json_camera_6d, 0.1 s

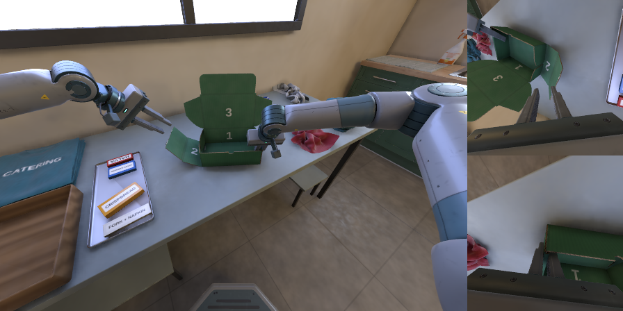R 111 -22 698, -3 31 95, -100 5 -4, 9. L -264 -110 590, 39 23 89, -72 68 14, 31. Base. Head 0 43. Camera 500, 0 -73 -68
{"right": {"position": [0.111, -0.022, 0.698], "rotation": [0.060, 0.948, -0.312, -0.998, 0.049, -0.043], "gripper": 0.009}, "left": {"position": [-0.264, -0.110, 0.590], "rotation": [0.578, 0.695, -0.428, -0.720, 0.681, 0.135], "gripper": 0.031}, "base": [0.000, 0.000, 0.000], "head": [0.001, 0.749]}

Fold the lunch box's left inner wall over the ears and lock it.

{"right": {"position": [0.111, -0.015, 0.705], "rotation": [0.060, 0.946, -0.318, -0.998, 0.049, -0.043], "gripper": 0.000}, "left": {"position": [-0.314, -0.078, 0.607], "rotation": [0.403, 0.822, -0.402, -0.758, 0.546, 0.356], "gripper": 0.031}, "base": [0.000, 0.000, 0.001], "head": [0.000, 0.749]}
